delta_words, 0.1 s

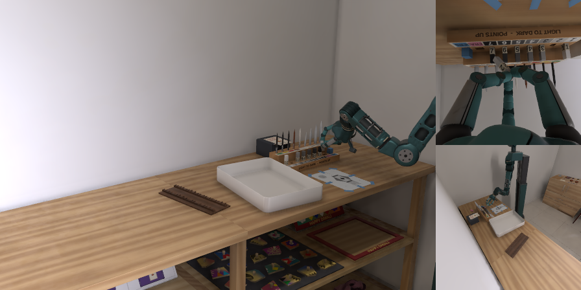R 462 632 2062, -50 62 60, -86 -44 -26, 3, tips 0 -2 146, 11 6 152, -12 7 151. Base. Camera 747, 0 30 95, 100 0 0

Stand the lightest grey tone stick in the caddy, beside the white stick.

R left 48 up 17 near 37 tipnear 2 cw 4 tipleft 18 close 3t500501499i481489487m520490488 B500500500
